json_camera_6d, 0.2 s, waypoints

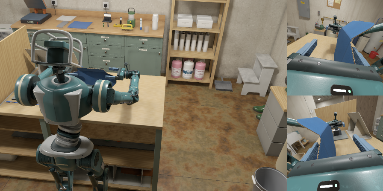R -266 -173 1951, -99 -9 6, 11 -58 81, 110. L -497 -189 1971, 99 8 -7, -11 58 -81, 110. Base. Camera 1156, 3 -83 -56
{"right": {"position": [-0.266, -0.173, 1.951], "rotation": [0.038, -0.808, -0.588, 0.105, -0.582, 0.806], "gripper": 0.110}, "left": {"position": [-0.497, -0.189, 1.971], "rotation": [0.020, -0.813, -0.582, -0.106, 0.577, -0.810], "gripper": 0.110}, "base": [0.000, 0.000, 0.000]}

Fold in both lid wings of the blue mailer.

{"right": {"position": [-0.271, -0.167, 1.943], "rotation": [0.036, -0.795, -0.605, 0.105, -0.600, 0.793], "gripper": 0.110}, "left": {"position": [-0.492, -0.184, 1.962], "rotation": [0.015, -0.802, -0.597, -0.107, 0.593, -0.798], "gripper": 0.110}, "base": [0.000, 0.000, 0.000]}
